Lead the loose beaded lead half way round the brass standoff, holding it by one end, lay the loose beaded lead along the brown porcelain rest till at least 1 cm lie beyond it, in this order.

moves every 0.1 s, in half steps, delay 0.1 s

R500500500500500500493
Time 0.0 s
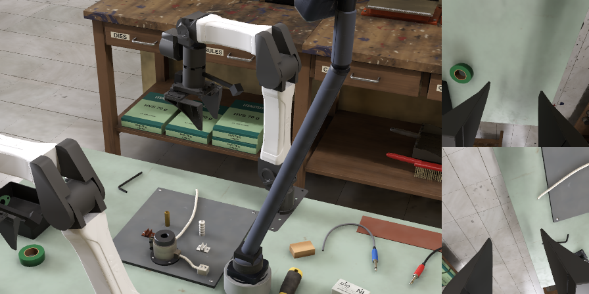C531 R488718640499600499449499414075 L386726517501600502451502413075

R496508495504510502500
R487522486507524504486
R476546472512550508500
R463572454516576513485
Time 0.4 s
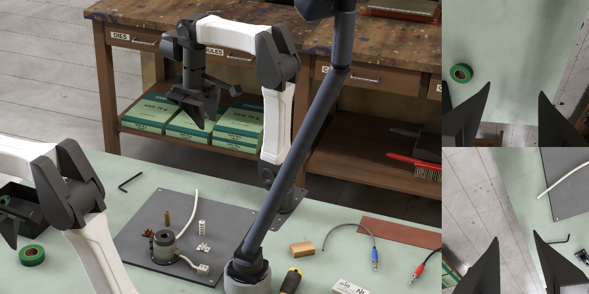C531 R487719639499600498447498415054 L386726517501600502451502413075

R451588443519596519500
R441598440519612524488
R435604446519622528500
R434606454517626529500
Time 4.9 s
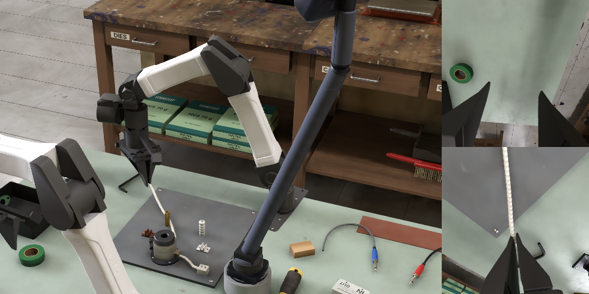C531 R447749614500600500419500441005 L386726517501600502451502413075

R437500427507384490500
R450496418507382490500
R464488414509382491500
R479476410509382491500
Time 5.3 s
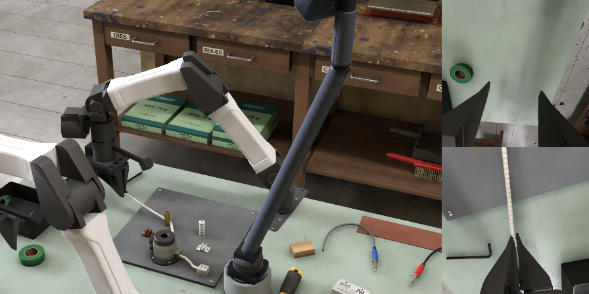C531 R434748602500600500460500408005 L386726517501600502451502413075

R494466411509382491500
R516454412508380493500
R539446416507378495500
R551454423505378494500
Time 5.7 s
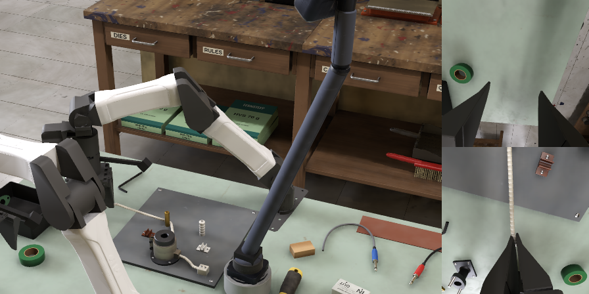C531 R431743585499600502513502401005 L386726517501600502451502413075

R557458428505380494500
R555460436504388497500
R550464447501400498500
R536470460499418502500
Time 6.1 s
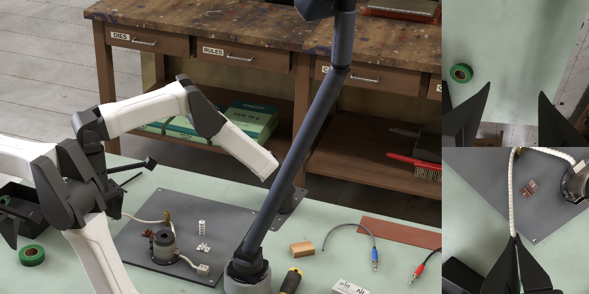C531 R439740570502600503567501426005 L386726517501600502451502413075

R521478473498438504500
R510482485499456506500
R502484492498470508500
hold
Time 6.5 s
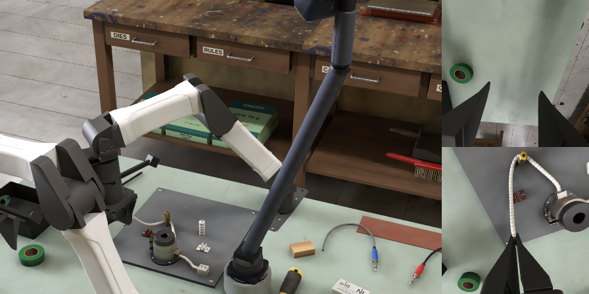C531 R443739566503600504585499447005 L386726517501600502451502413075

R494480495
hold
hold
hold
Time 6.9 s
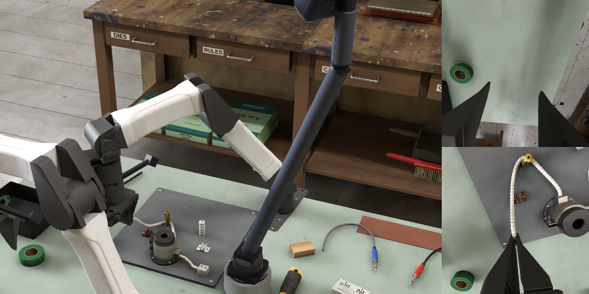C531 R444739566503600504588499452005 L386726517501600502451502413075

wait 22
R503484486491502509500
R510490476486506509500
R512492472485504508500
R508496471486500506500
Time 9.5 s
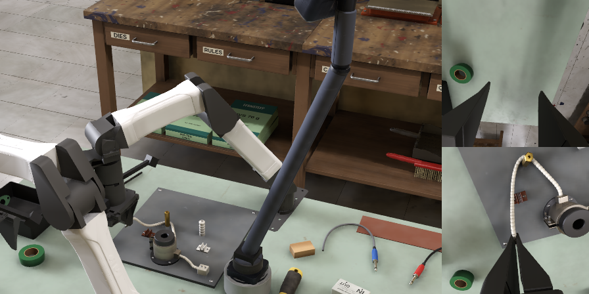C531 R444740565503600503588499452005 L386726517501600502451502413075

R501518467489496503500
R498542465493492501500
R497556467
R499566468496490498500
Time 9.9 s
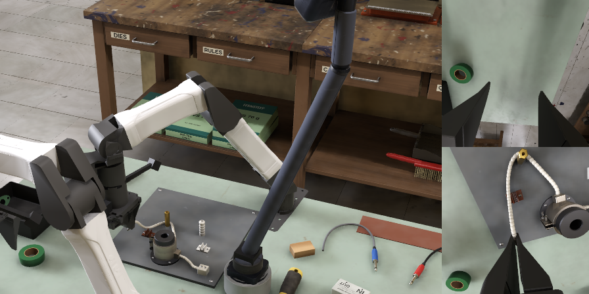C531 R445741563502600501588498452005 L386726517501600502451502413075

R499570468496488498500
R501572467497484496500
R504568466497482496500
R506560467497482496500
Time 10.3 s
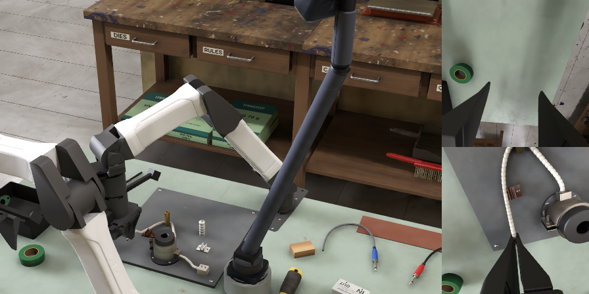C531 R445747561502600500589499455005 L386726517501600502451502413075

R505552469497484496500
R505544473497486496500
R504538479497488496500
hold
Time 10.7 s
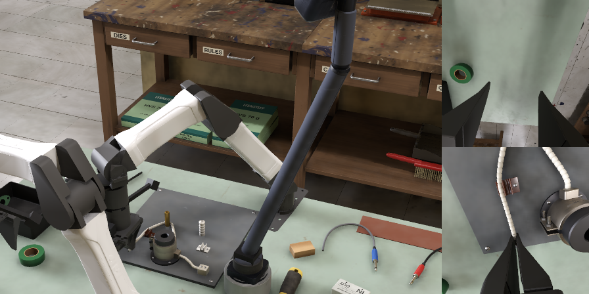C531 R445751557501600500592499460005 L386726517501600502451502413075

R505530487
hold
hold
hold
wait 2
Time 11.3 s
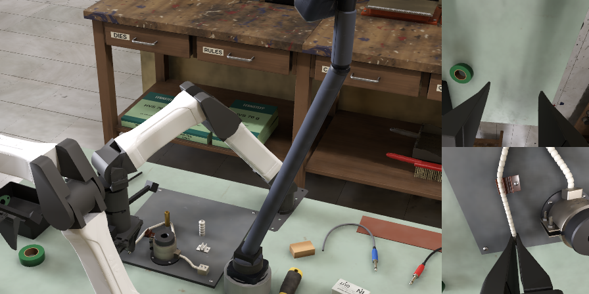C531 R445752557501600500593499462005 L386726517501600502451502413075

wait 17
R505506491498502495500
R501484494498508495500
R497456501495514497500
R495430506493518501500
R496420512492518503500
R499416515491516504500
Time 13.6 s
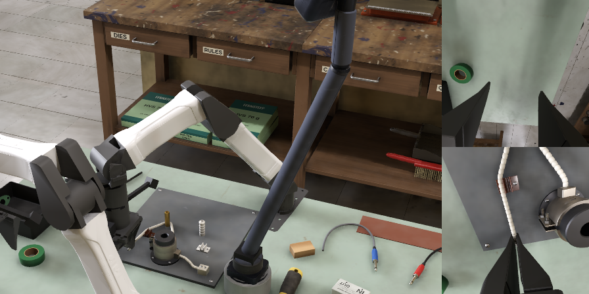C531 R445749558502600501591498459005 L386726517501600502451502413075

R503416515490516506500
R511416514490516506500
R511424510
R510436507
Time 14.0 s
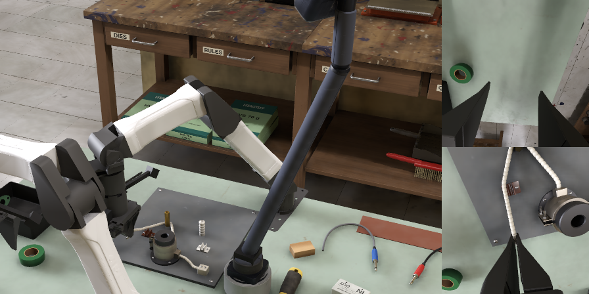C531 R444743561502600500589499454005 L386726517501600502451502413075

hold
hold
hold
hold
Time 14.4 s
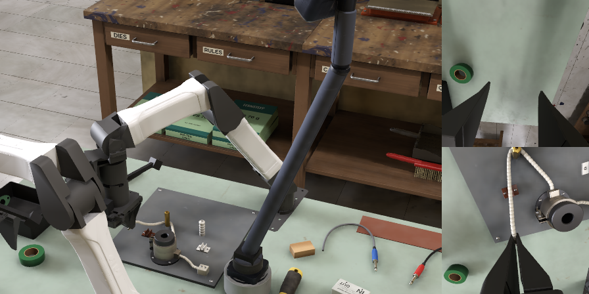C531 R446739562502600500588499452005 L386726517501600502451502413075

R497486496496504500500
R491502495498506499500
R482518491497506501500
R472536488495504502500
R476552490496504498500
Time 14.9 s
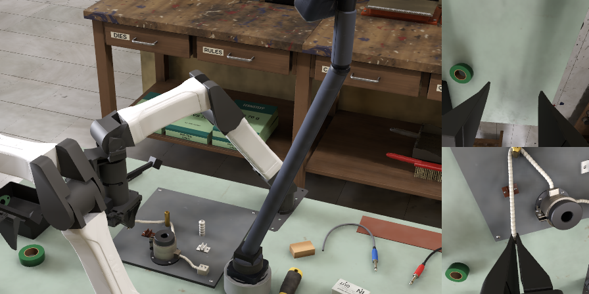C531 R445739561501600500588499452005 L386726517501600502451502413075

R478562491497504496500
R485558490
R491550491
R497540494499502497500
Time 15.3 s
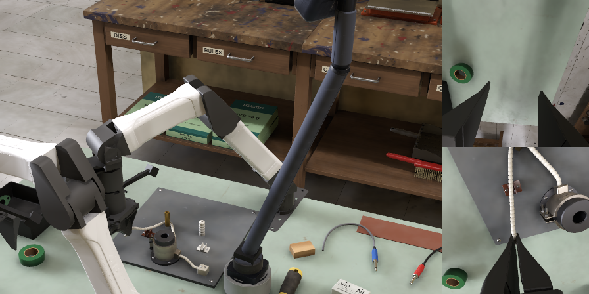C531 R443743561501600500587499451005 L386726517501600502451502413075

R498534495
hold
hold
R505538491500496496500
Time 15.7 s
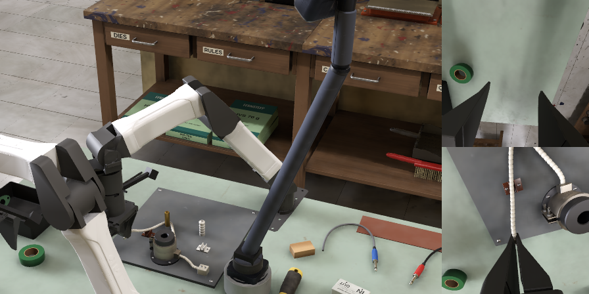C531 R443745560501600499587499452005 L386726517501600502451502413075

R508548484501490494500
R513560480501484494500
R516566474500482496500
R519564472500480496500
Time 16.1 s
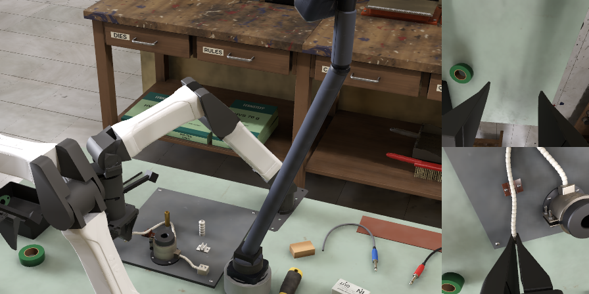C531 R443747560501600500589499454005 L386726517501600502451502413075

R517560471499480497500
R510552476498482499500
R505546482498484499500
hold
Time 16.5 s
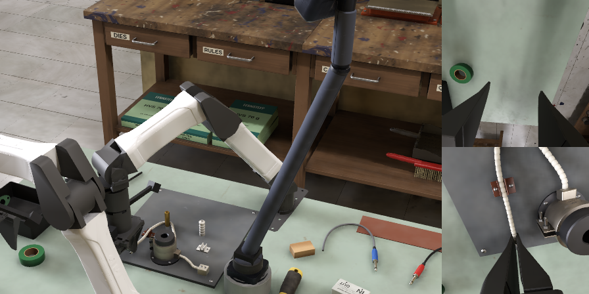C531 R446753557502600501592498460005 L386726517501600502451502413075

hold
hold
R500500500500500500500
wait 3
R501500498500500500514
hold
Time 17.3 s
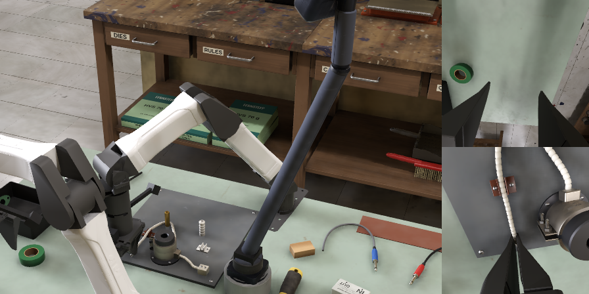C531 R446754557502600501592498462005 L386726517501600502451502413075

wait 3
R494488495496494503500
R489468490
R487442491495494504503
R483414494495496504519
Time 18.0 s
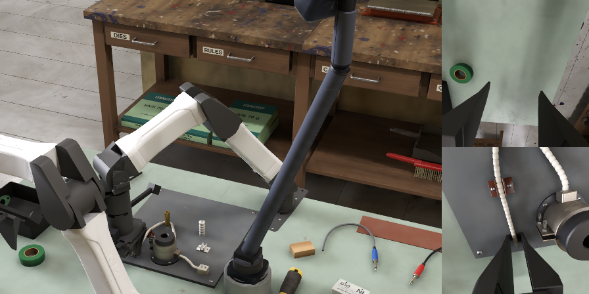C531 R447753557503600500593497462019 L386726517501600502451502413075

R484394501497496505500
R491384513498496504523
R497378523497494510500
R499372529496490516516
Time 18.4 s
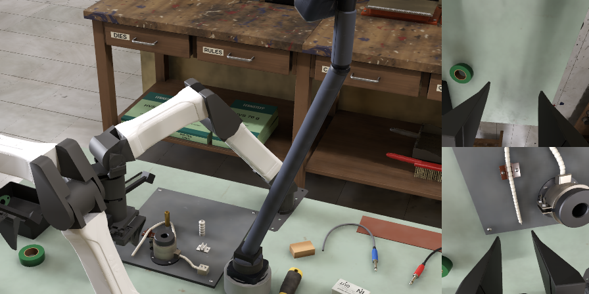C531 R442740555497600497593501463061 L386726517501600502451502413075

R499382533497490519500
R492390529495490522500
R490414524
hold
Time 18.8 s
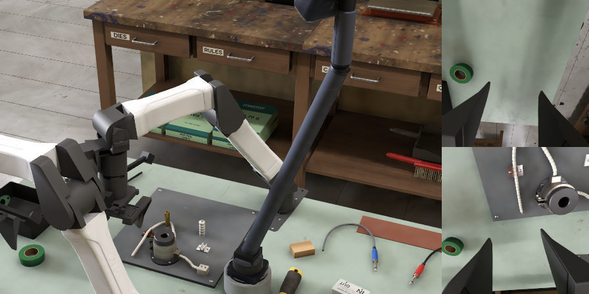C531 R442729556493600494594505466075 L386726517501600502451502413075

hold
hold
hold
hold
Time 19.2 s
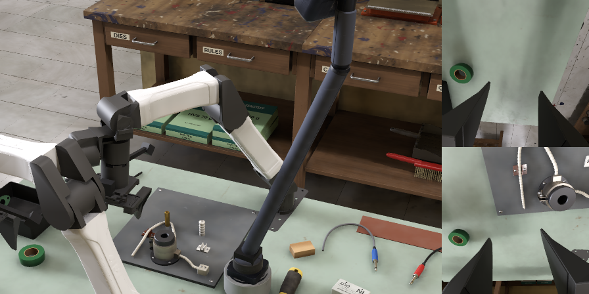C531 R441726557490599493594507468075 L386726517501600502451502413075

hold
hold
hold
hold
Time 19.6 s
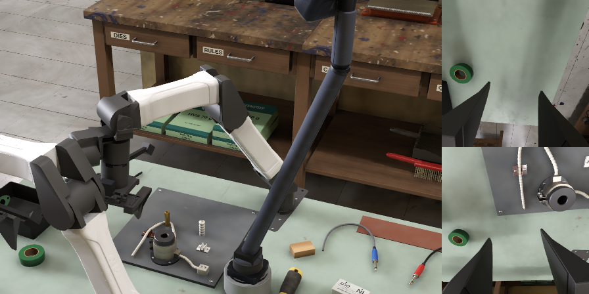C531 R441726557490599493594507468075 L386726517501600502451502413075

hold
hold
hold
hold
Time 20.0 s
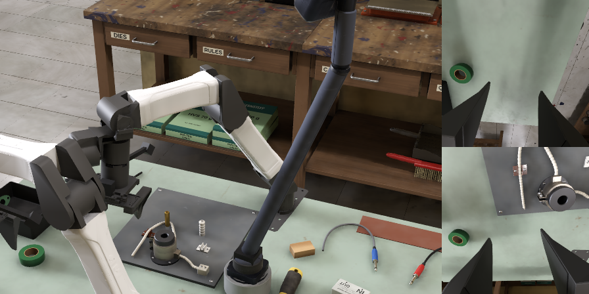C531 R441726557490599493594507468075 L386726517501600502451502413075

done
